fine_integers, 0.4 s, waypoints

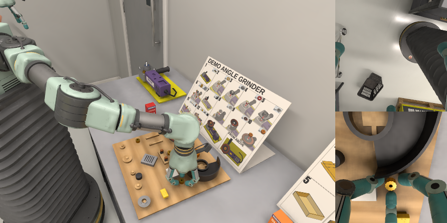R -8 -786 26, 0 0 -100, -97 -24 0, 25, tips 0 -21 147, 18 10 147, -18 10 146. L 392 226 338, 0 0 -100, 0 -100 0, 142, tips 0 82 147, 71 -41 147, -71 -41 147. Base. Camera -449 -882 663, 75 25 -61, 32 -95 0
-800,-78610,2559,24742,-19340,26,2510,0,-2055,14683,1804,997,14655,-1774,1028,14634,39175,22558,33809,31415,2,-40,14210,0,8201,14657,7109,-4105,14653,-7109,-4104,14653,0,0,0

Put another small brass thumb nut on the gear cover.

-858,-78550,2344,24727,-19339,55,1918,0,-1553,14678,1404,797,14655,-1374,828,14634,39140,22592,33823,31409,5,-33,14210,0,8202,14656,7110,-4105,14652,-7109,-4104,14653,4,-5,-2
